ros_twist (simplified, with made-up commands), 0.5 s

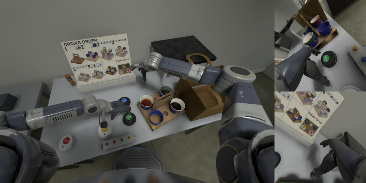R 596 -37 184, -1 0 -100, 97 24 -1, 96, tips 15 -12 123, 24 106 124, 6 107 125, -10 40 66, -21 39 60. L 353 104 83, -1 0 -100, -40 92 0, 96, tips 15 12 123, 23 -105 124, 6 -106 126, -10 -40 66, -22 -39 59. Base. Head 0 56. Camera 105 1 720, 56 0 -83, 0 -100 0

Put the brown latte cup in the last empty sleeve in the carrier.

right_twist: {linear: {x: 0.011, y: 0.014, z: -0.041}, angular: {x: -0.01, y: 0.00, z: 0.06}}
right_gripper: {position: 0.096}
right_thumb: {thumb_x: 0.000, thumb_y: 0.000, thumb_z: 0.000}
right_index: {index_x: 0.000, index_y: 0.000, index_z: 0.000}
right_middle: {middle_x: 0.000, middle_y: 0.000, middle_z: 0.000}
right_ring: {ring_x: 0.000, ring_y: 0.000, ring_z: 0.000}
right_little: {little_x: 0.000, little_y: 0.000, little_z: 0.000}
left_twist: {linear: {x: 0.000, y: 0.000, z: 0.000}, angular: {x: 0.00, y: 0.00, z: 0.00}}
left_gripper: {position: 0.096}
left_thumb: {thumb_x: 0.000, thumb_y: 0.000, thumb_z: 0.000}
left_index: {index_x: 0.000, index_y: 0.000, index_z: 0.000}
left_middle: {middle_x: 0.000, middle_y: 0.000, middle_z: 0.000}
left_ring: {ring_x: 0.000, ring_y: 0.000, ring_z: 0.000}
left_little: {little_x: 0.000, little_y: 0.000, little_z: 0.000}
cmd_vel: {linear: {x: 0.000, y: 0.000}, angular: {z: 0.000}}
head: {pan: 0.00, tilt: 0.00}
